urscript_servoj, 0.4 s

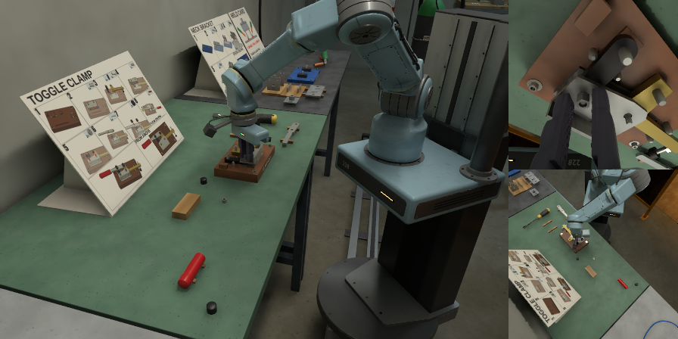R joints -33 52 -64 118 43 64 82, 491 -81 903, -2 0 -100, 27 -96 -1, 18. Torso joints 523. Base. Camera 823 767 1363, -34 -80 -49, -92 39 1
servoj([-0.5841, 0.9059, -1.1210, 2.0582, 0.7464, 1.1158, 1.4258])
rq_move(191)
set_torso([0.523])
set_base([0.000, 0.000, 0.0000])

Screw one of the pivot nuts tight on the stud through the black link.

servoj([-0.4604, 0.7629, -0.8819, 2.0367, 0.6059, 0.9247, 0.7451])
set_base([0.000, 0.000, -0.0005])
